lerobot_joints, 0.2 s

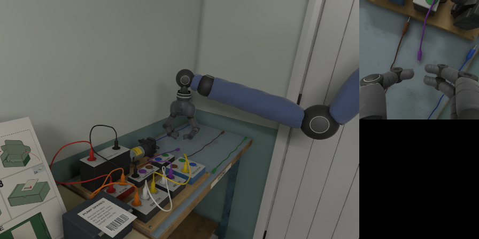R joints 29 4 20 73 -28 -104 15, 863 -429 874, -1 0 -100, 99 -13 -1, 20, tips 0 -22 159, 15 21 160, -15 21 160. Torso joints 932. Base. Camera 743 553 1304, 12 -94 -33, -98 -16 8
{"j1.pos": 29.3, "j2.pos": 4.4, "j3.pos": 20.2, "j4.pos": 73.3, "j5.pos": -27.8, "j6.pos": -104.1, "j7.pos": 14.9, "grip.pos": 13, "thumb_x.pos": 0.0, "thumb_y.pos": -22.3, "thumb_z.pos": 158.8, "index_x.pos": 15.2, "index_y.pos": 20.7, "index_z.pos": 160.3, "middle_x.pos": -15.2, "middle_y.pos": 20.6, "middle_z.pos": 160.3, "t1.pos": 932.0, "forward.pos": 0.0, "left.pos": 0.0, "turn_left.pos": 0.0}

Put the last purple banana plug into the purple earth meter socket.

{"j1.pos": 29.0, "j2.pos": 4.3, "j3.pos": 20.5, "j4.pos": 73.4, "j5.pos": -28.3, "j6.pos": -103.5, "j7.pos": 14.3, "grip.pos": 13, "thumb_x.pos": 0.0, "thumb_y.pos": -22.4, "thumb_z.pos": 158.9, "index_x.pos": 15.2, "index_y.pos": 20.6, "index_z.pos": 160.4, "middle_x.pos": -15.2, "middle_y.pos": 20.4, "middle_z.pos": 160.2, "t1.pos": 932.0, "forward.pos": 0.0, "left.pos": 0.0, "turn_left.pos": 0.0}
